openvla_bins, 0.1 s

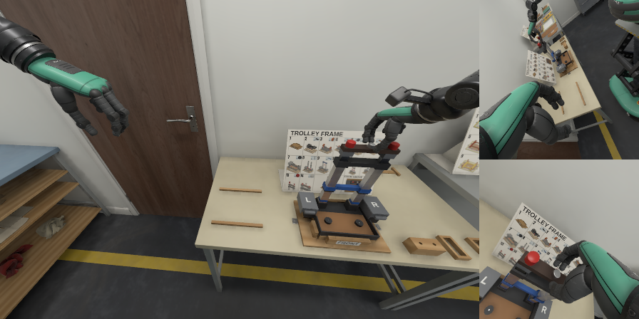R 394 -47 470, 2 74 67, 10 -67 74, 29, tips 15 25 124, 24 69 125, 7 69 125, -10 40 61, -22 40 56. L -299 -67 354, 1 78 62, -100 6 -6, 38, tips 15 -20 125, 24 -73 125, 7 -74 126, -10 -40 66, -21 -39 60. Base. Head 5 35. Camera 1375, -1 -79 -62

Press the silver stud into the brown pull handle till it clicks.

128 126 126 128 128 128 78 128 128 128 128 128 128 128 128 128 128 128 128 128 128 128 128 128 128 128 128 128 102 128 128 128 128 128 128 128 128 128 128 128 128 128 128 128 128 128 128 128 128
